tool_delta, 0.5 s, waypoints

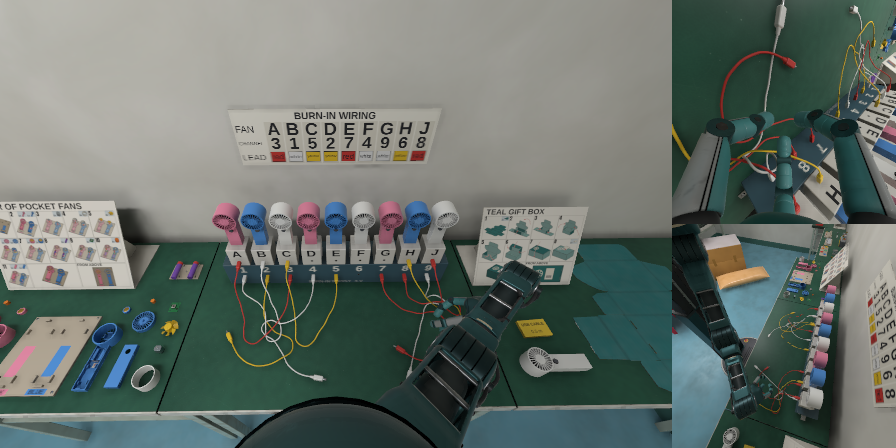R 283 721 329, -65 74 18, -55 -62 57, 29, tips 0 -23 152, 20 11 152, -19 11 152. Base. Head 0 46. Camera 816, 0 72 70, 100 0 0

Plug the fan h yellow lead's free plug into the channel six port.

R519455487539539460501t500500500i500500500m501500499 B500500500
